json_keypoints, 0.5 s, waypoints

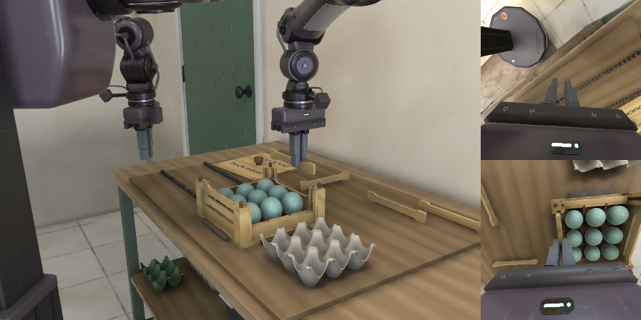R 345 -415 139, 0 0 -100, -64 77 0, 5. L 395 -41 136, 0 0 -100, 100 -4 0, 13. Base. Camera -599 -469 416, 94 18 -28, 18 -98 -3
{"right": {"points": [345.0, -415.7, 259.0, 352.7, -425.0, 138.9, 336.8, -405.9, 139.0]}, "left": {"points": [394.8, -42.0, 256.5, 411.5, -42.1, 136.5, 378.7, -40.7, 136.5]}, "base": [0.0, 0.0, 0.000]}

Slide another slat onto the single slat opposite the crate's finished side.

{"right": {"points": [346.7, -413.5, 245.9, 350.7, -423.0, 125.9, 337.9, -407.7, 125.9]}, "left": {"points": [394.7, -41.2, 256.6, 411.6, -41.6, 136.6, 378.7, -40.2, 136.5]}, "base": [0.0, 0.1, 0.000]}
